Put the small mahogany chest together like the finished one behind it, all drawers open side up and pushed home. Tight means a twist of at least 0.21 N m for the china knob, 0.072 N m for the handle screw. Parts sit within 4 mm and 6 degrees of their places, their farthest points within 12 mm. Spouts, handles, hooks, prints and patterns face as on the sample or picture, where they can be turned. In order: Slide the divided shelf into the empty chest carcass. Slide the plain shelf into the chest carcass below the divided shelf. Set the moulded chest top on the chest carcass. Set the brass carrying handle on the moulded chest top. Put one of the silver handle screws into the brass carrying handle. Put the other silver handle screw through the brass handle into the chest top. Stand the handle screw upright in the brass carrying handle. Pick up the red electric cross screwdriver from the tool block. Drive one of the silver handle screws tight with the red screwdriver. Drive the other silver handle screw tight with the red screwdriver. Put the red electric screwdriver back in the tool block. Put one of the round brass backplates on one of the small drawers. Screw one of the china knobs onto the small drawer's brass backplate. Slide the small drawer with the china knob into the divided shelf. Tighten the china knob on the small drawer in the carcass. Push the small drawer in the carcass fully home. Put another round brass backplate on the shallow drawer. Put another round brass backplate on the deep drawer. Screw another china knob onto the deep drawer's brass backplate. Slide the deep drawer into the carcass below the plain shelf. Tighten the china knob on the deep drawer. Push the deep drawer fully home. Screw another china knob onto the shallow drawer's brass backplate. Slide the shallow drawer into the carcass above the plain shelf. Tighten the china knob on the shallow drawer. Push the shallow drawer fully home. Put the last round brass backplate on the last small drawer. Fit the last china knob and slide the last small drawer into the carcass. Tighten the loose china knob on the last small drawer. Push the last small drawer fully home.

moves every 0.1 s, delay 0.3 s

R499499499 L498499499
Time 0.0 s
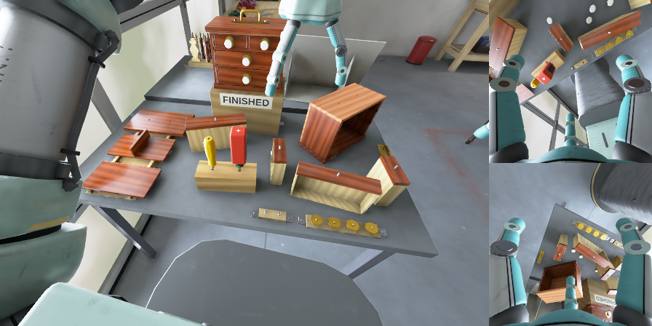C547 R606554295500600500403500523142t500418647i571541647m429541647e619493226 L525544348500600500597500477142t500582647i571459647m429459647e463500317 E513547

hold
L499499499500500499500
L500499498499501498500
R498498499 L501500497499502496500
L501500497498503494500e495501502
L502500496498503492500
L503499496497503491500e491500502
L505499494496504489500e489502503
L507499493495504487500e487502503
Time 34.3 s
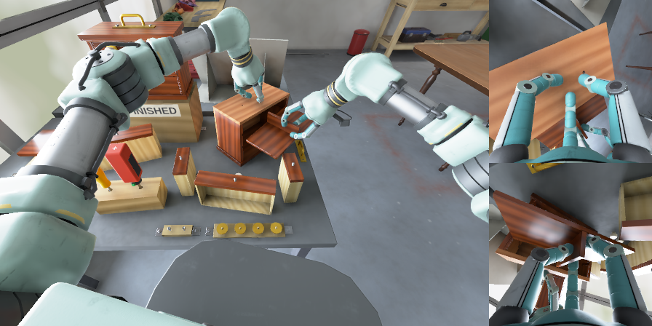C547 R538597374456583535433495426019t500498644i521513649m480517647e603562297 L509585406528588540551452571029t500523647i519489646m481489646e440543336 E513547

Li502486502
hold
R500498499
Lm491488504
hold
R500499500
R497498503498501501500
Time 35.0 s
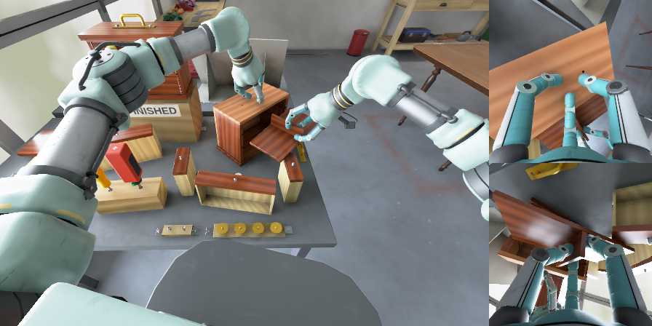C547 R540596373456583535433495426019t500498644i521513649m480517647e605562295 L509585405528588539551452571030t500523647i519488646m480488646e440543336 E513547

R493498507495503503500 L500511498499500501500
R490497509494505504500
R490497509493505504500 Li503486502
R494497507496504502500 Lm491489505
R496498503
hold
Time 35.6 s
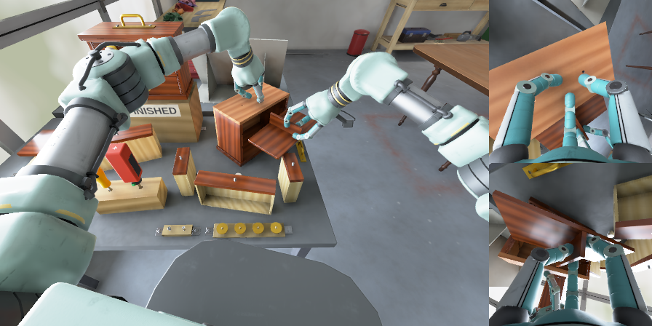C547 R538596375454583532430488430019t500498644i521513649m480517647e601561298 L509585406528588539551452571030t500523647i519488646m480488646e440543336 E513547

Li503488502m491489504
hold
R500499500 Li503489503
Lm490490504
Li504489503
Li504489503
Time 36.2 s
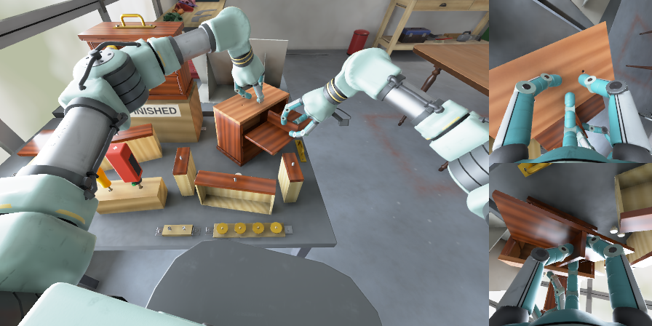C547 R537596377454583531429486431019t500498644i521513649m480517647e600561299 L509585406528588539551452571030t500523647i519487647m480488647e440543337 E513547

Li504490503
hold
Li505490503
R500500500
R501500501
Li505491503m490490503
Li506491503
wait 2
R496499502499500501500
R493499504 Li507491503
R491499506 Li507492503
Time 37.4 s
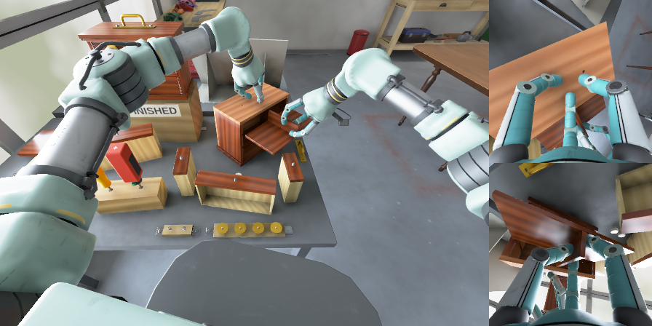C547 R537596377454583531429486431019t500498644i521513649m480517647e599561299 L509585406527588539551452572030t500523647i519488646m480488647e440543337 E513547

R493499505
R495499504
R495498504 Li508492503
R494498505 L500511499
R492498507
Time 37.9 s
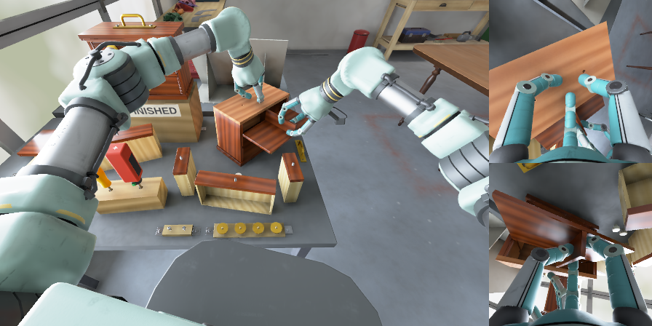C547 R535596379454584530429485431019t500498644i521513649m481517647e596561301 L509585406527588539551452572030t500523647i520488646m480488646e440543337 E513547

R490498508
R489498509
R489498507 Li504492503
Lm489489504
hold
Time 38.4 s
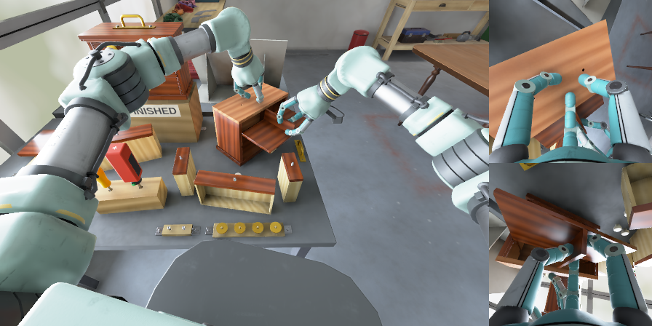C547 R534597381454584530429485431019t500498644i524513649m485517646e593561303 L508585406527588540551452571031t500523647i522489647m481489646e440543337 E513547

Li501491503m488489505
Lm487488505
Li500491503
hold
Li499491503m487488505
R495497502500501500500 L501514498i499491502
R496497501498501498500 L502516498m487488505
R497496500497501496500 L502517498i499491501
R498496500496500495500 L502517498i499490501m487487504
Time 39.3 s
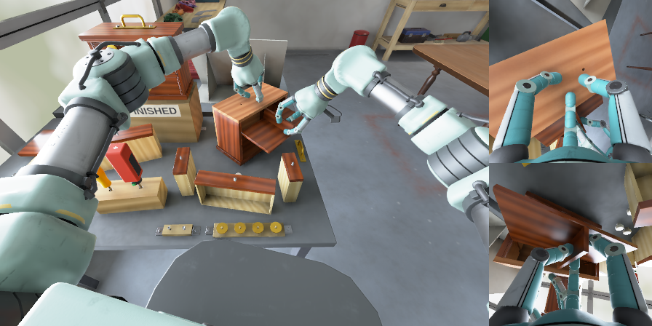C547 R533597382454584530429485431019t500498644i525513649m486517645e592561303 L508585406527588540551452571031t500523647i522489648m481489646e440543337 E513547

R497496500496500496500 Li499490501
hold
Li499490502
hold
Li499489502m489486505
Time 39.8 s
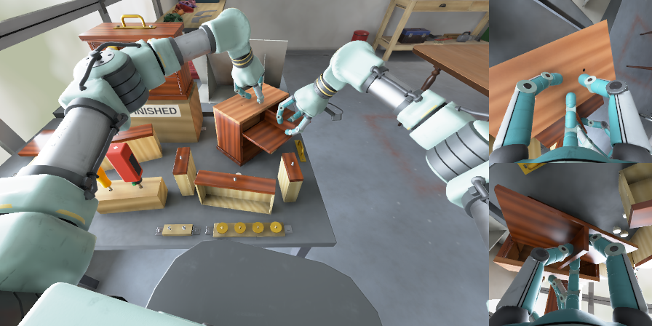C547 R534596381459587526428486432019t500498644i525513649m486517645e590558305 L509585406527588540551452571031t500523647i521489647m479489646e440544337 E513547

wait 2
R497498501499501500500 Lm490486505
R499498499499501499500
R500498498498501498500
R501498497498501497500
R501499498
Li499488501m491485504
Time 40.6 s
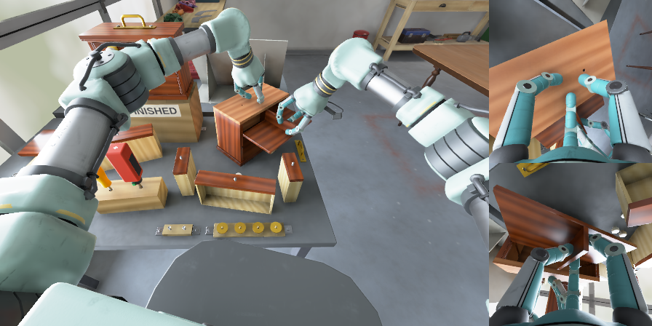C547 R534596380460588525427486433019t500498644i525513649m485517645e590557305 L509585406528588539551452571031t500523647i520489647m479489647e440544337 E513547

hold
Lm492485504
hold
hold
R502499500500499502500 Li499489502m492485504
R503499500501499504500
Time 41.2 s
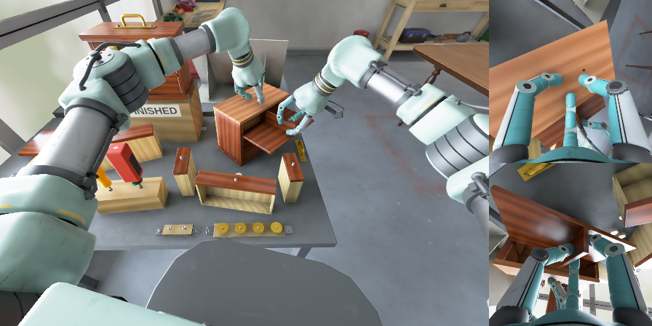C547 R534596380462589524426487434019t500498644i524513649m485517646e590556305 L509585405528588539551452571031t500523647i520488646m479489647e440544337 E513547

R503500500501499505500
R501500501501499504500 Lm493485504
R498499502
R496499503
R496499503
R497499503 Lm494485504
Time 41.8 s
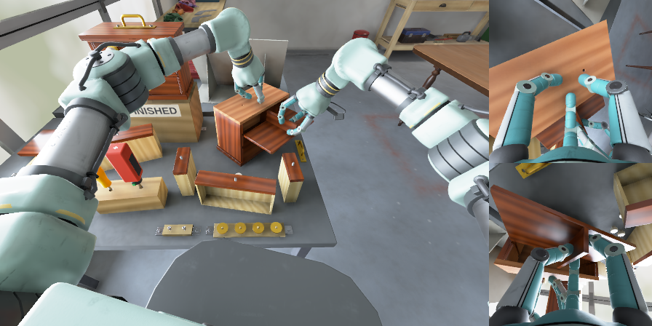C547 R535596380458587524428484432019t500498644i524513649m485517646e591558304 L509585405528588539551452571031t500523647i520488646m479489647e440544337 E513547

R497499504 Li500489502
R496499504
R494500505
R494500506 Lm494484504
R495500506
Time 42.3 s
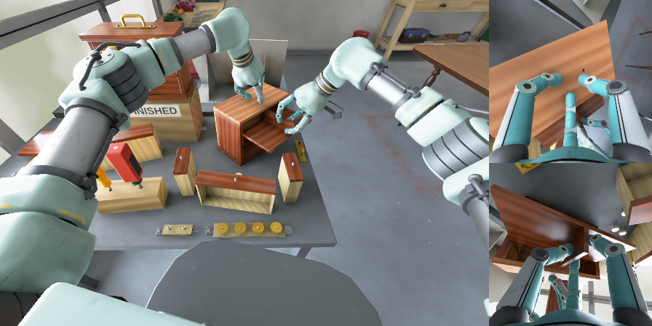C547 R533596381457587524428483432019t500498644i524513649m485517646e589557305 L509585406528588539551452571031t500523647i520488647m479489647e440544337 E513547

Lm494484504
hold
Lm494484504
Li499489502
hold
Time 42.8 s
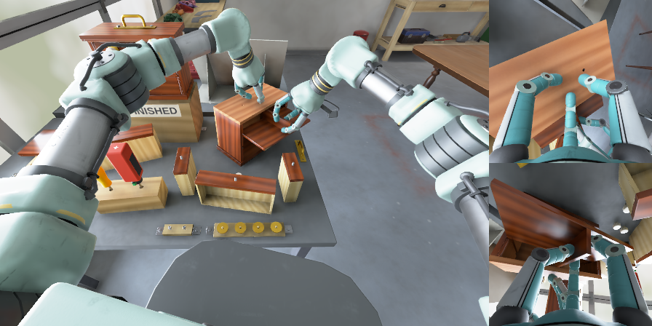C547 R531596383457587524428483432019t500499643i524515649m485518646e587557307 L509585406528587540551452571031t500523647i520488647m480489647e440544337 E513547

hold
R499500501
R497500500
R495500502
R493500504 Lm495483503
R492500506
R493500507 Lm495484503
R493500509
R493500509
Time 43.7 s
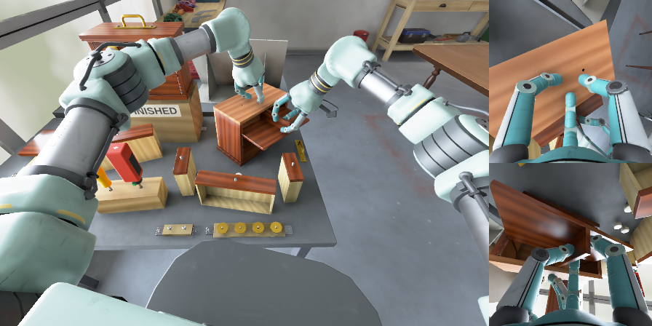C547 R530596383457587524428483433019t500499644i524514649m485517646e585557307 L509585406528588539551452571031t500523647i520488647m480488647e440544337 E513547

R494499507
hold
hold
Li499490502
Li499491502
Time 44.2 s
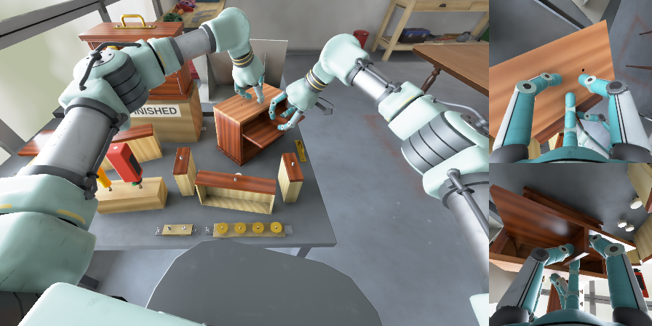C547 R528596386457587524428484432019t500498644i524513649m485517646e581556308 L509585405528588539551452571031t500523647i520488647m480488647e440544337 E513547

Li499491501
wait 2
R497500502 L499513500
R495500504 L499511500m495485503
R493500505
R494499506 L499511500
R495499504 Li498492501
Lm496486502
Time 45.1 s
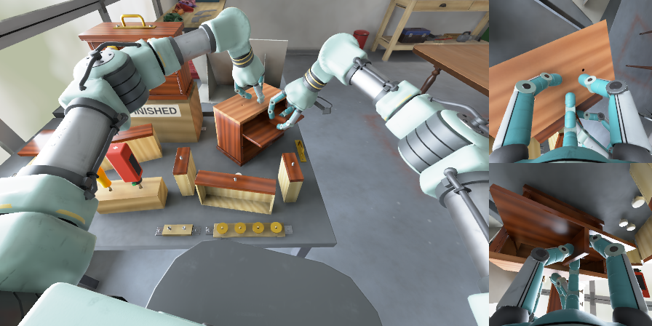C547 R527596387457587524428483432019t500498644i524514649m485517646e579556309 L509585405528588539551452572031t500523647i520487647m480488647e440544337 E513547

Li498493501
hold
L499511499i499494502
hold
R500500500 Lm497487503
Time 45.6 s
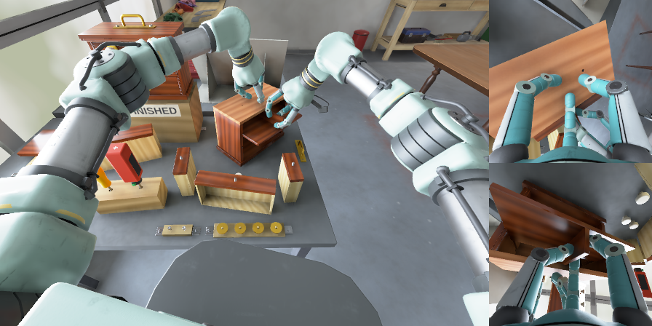C547 R526596388457587524428484432019t500498644i524514649m485517646e577556309 L509585405528588539551452572031t500523647i519487647m479487647e440543337 E513547

Li500495502m498488503
hold
Rt500510494i498499498m497498500 Li501495501
Rt500499500i499500500m500499500 Lm498488502
Rt500498500i501500500m499500500
Rt500497500i503499500m497500500 Li501496501m498489502
Rt500497500i504500500m496501500
Rt500487501i505502499m491501500 Lm499489502
Rt500476501i509504497m484502500 Li501496501
Rt500479502i505503498m487501501
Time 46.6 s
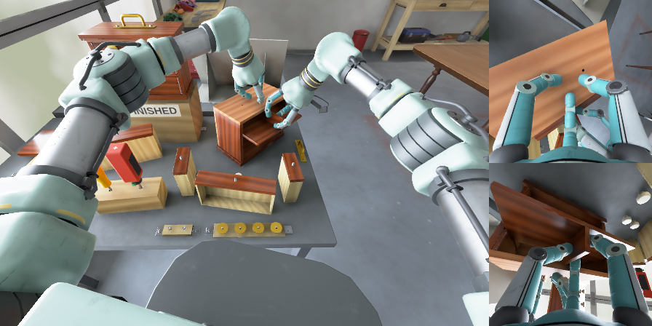C547 R526596388457587524428484432025t500495644i527516649m483520646e577556309 L509585405528588539551452572031t500523647i519488647m479488647e440543337 E513547

Ri500500498m490501500
Ri496498500m494499501 Li501497501
Ri495497500m493498501
Rt500499500i495498500 Lm499489502
Rm493498500
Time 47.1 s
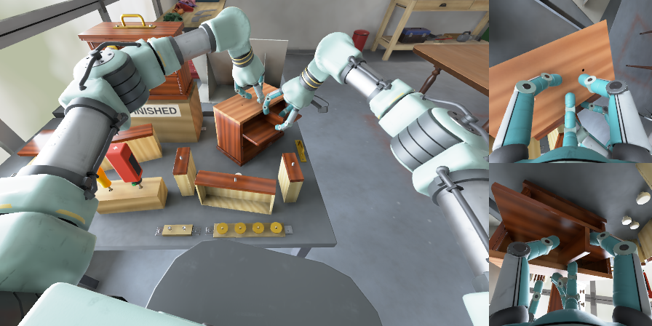C547 R526596388457587524428484432051t500471646i531517647m470521646e577556309 L509585405528588539551452572031t500523647i520488646m480488647e440543337 E513547

Rm493498500
Ri499499499m492498500 Li500497502
Rm492498501
Ri499498500m491497501 Lm498490503
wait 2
Rm491498501
Rm491498501 Li501496501m498489502
hold
Rm490498501
hold
Li501496501m497489502
Rm490497501
